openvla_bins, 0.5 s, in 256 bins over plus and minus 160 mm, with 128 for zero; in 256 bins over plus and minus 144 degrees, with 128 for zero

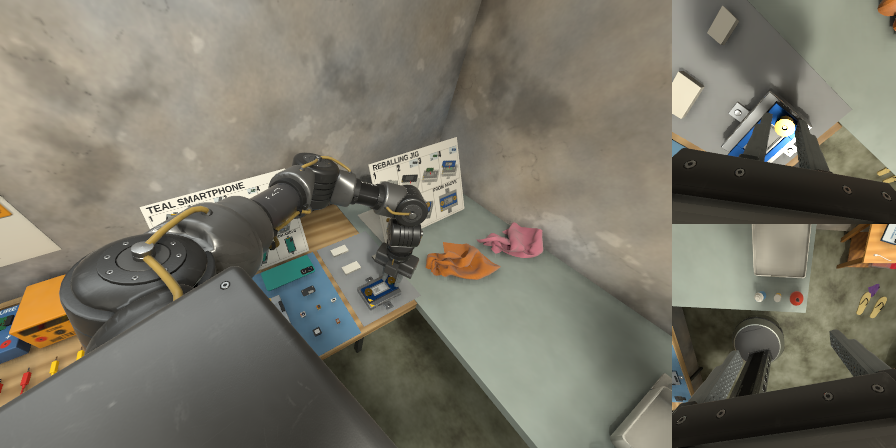R 563 246 134, 0 72 70, 70 50 -52, 110. L 171 171 791, 0 72 70, 84 38 -39, 30. Base. Head 46 44. Camera 717, 0 -72 -70

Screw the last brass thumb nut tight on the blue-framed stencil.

128 128 128 128 128 128 255 128 127 128 128 141 141 36 128 128 128 128 128
